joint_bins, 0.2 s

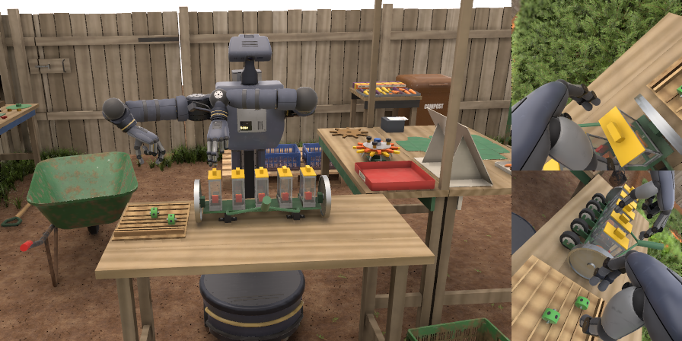R joints 88 82 -73 94 126 -93 -70, 422 -399 225, 0 0 -100, 3 100 0, 42, tips 15 18 124, 24 75 125, 6 75 125, -10 40 66, -21 39 60. L joints 104 -6 -87 93 67 -91 90, 457 -166 232, 0 1 -100, -99 15 0, 79, tips 15 0 124, 24 -94 126, 7 -94 125, -10 -41 62, -22 -39 56. Torso joints 648. Base. Camera 2091 -179 750, -94 9 -33, 10 99 -1

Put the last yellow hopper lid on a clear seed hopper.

128 127 128 127 128 128 128 110 128 128 128 128 128 128 128 128 128 128 128 128 128 128 128 142 143 132 142 143 126 128 212 128 128 128 128 128 128 128 128 128 128 128 128 128 128 129 128 128 128 128
